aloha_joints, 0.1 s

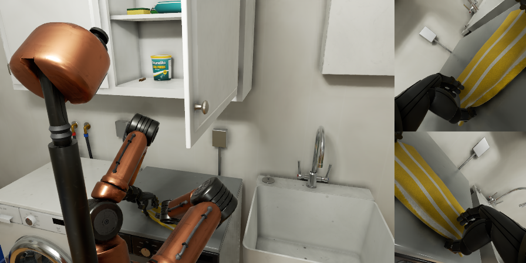R joints -29 80 33 95 -125 58 114, 384 290 872, 13 6 -99, 89 43 15, 46, tips 12 10 104, 17 68 105, 3 68 105, -11 69 102. L joints 18 41 -58 131 -48 -59 26, 283 502 875, 13 7 -99, -89 -43 -15, 46, tips 13 -10 104, 17 -68 106, 3 -69 106, -11 -69 102. Torso joints 136. Camera -18 -559 1629, 43 84 -33, 89 -46 -2
[0.322, 0.711, -1.004, 2.294, -0.839, -1.034, 0.448, 0.57, 0.013, -0.010, 0.104, 0.017, -0.068, 0.106, 0.003, -0.069, 0.106, -0.011, -0.069, 0.102, -0.511, 1.389, 0.568, 1.664, -2.186, 1.010, 1.987, 0.57, 0.012, 0.010, 0.104, 0.017, 0.068, 0.105, 0.003, 0.068, 0.105, -0.011, 0.069, 0.102, 0.136]

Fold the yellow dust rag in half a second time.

[0.312, 0.691, -1.015, 2.304, -0.850, -1.024, 0.448, 0.64, 0.013, -0.006, 0.105, 0.017, -0.072, 0.106, 0.003, -0.073, 0.106, -0.011, -0.073, 0.102, -0.511, 1.374, 0.574, 1.677, -2.175, 1.013, 1.984, 0.64, 0.012, 0.006, 0.104, 0.017, 0.072, 0.105, 0.003, 0.073, 0.105, -0.011, 0.073, 0.102, 0.136]
